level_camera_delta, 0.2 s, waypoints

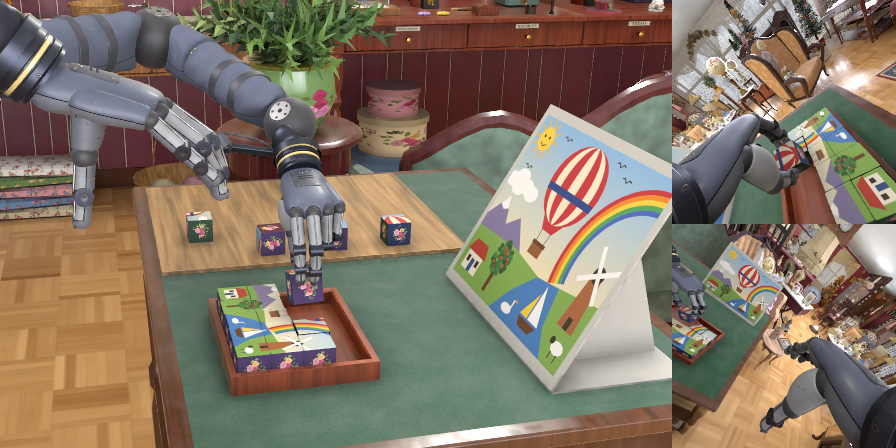R -159 265 773, 20 98 5, 95 -21 24, 96, tips 15 -12 123, 21 106 124, 4 106 125, -13 107 122, -28 104 102. L -35 480 1115, 7 96 -28, -24 29 93, 36, tips 15 -20 124, 24 -71 125, 7 -71 125, -10 -42 56, -22 -41 51. Camera 578, 1 35 94, 100 -2 0

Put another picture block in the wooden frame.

R500500500 L501508501494502503485t501491498i500504499m500504498r500500500l501501501
